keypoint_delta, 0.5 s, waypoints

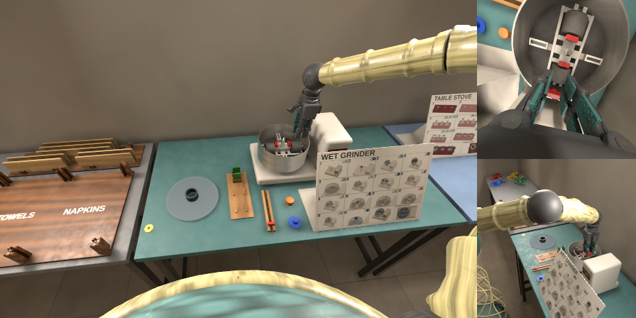R 253 557 686, -1 100 -1, -6 1 100, 25. Base. Camera 1614, 0 72 69, 100 0 0

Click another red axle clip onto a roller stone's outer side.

R504535508501500526504499477 B500500500
